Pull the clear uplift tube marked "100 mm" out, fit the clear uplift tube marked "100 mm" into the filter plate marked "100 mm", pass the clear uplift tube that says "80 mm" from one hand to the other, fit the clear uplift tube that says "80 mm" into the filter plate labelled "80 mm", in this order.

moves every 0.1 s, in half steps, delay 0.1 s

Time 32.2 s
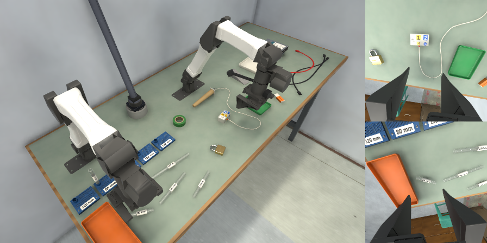C547 R459671329499600502572500570075 L565671433499600501572500570075

hold
R484498508499492498500
R459494523498478493500
R437490538495464488500
R425486543493458486500
R421488546493456486500
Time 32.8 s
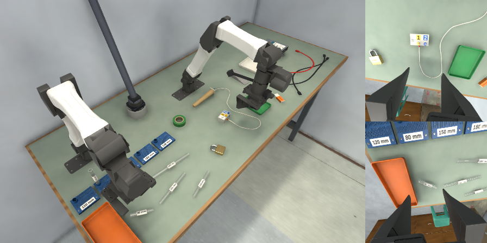C547 R450670334504600499559498581075 L565671433499600501572500570075

R418490548495456486497
R416492549495456486500
R416492549495458486500
R416492549495456486500
R418490550495456486500
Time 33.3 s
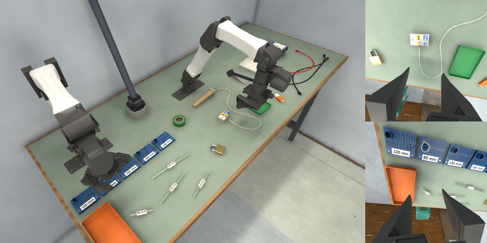C547 R433668343515599497531498595072 L565671433499600501572500570075

R418490550497456487500
R420492550497456487500
R432494543497462489500
R453496534498472491500
R472496522500482494500
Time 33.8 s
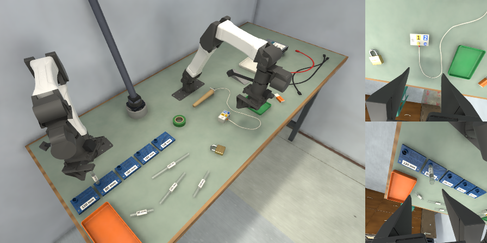C547 R418666352525597499503501600072 L565671433499600501572500570075

hold
R492498508
R497498505
hold
hold
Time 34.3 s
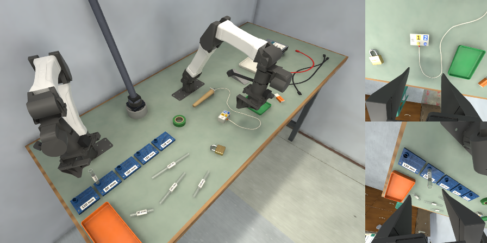C547 R416665353526597500499500600072 L565671433499600501572500570075

R499504504502500500479
R500526508509502506500
R501552515517506515478
R505574514517506515500
R508582510510504511493
R509586506
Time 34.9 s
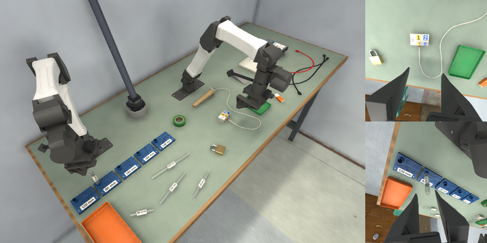C547 R417674355520598507502492600034 L565671433499600501572500570075

R507582504501502502500
R505566503
R501546502
hold
R500512502500500502497
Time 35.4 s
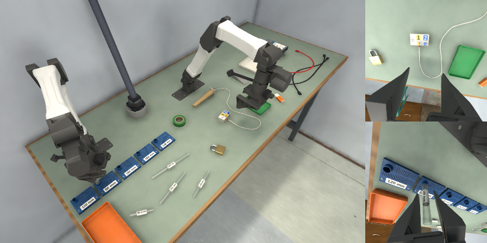C547 R418688356519598508503492600034 L565671433499600501572500570075

R500506500
R500504500501500502469
hold
R499504504502500500500
hold
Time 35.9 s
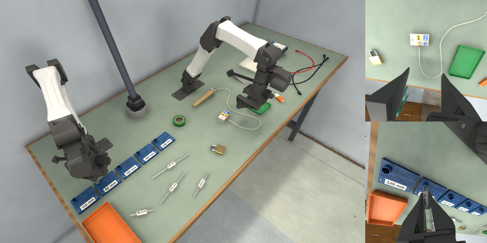C547 R419688355518598507503492600013 L565671433499600501572500570075

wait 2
R500488498498500500500
R504474491495502497500
R507462487493502496500
R510454486491502496500
R506448491495502497500
R502454500500500500500
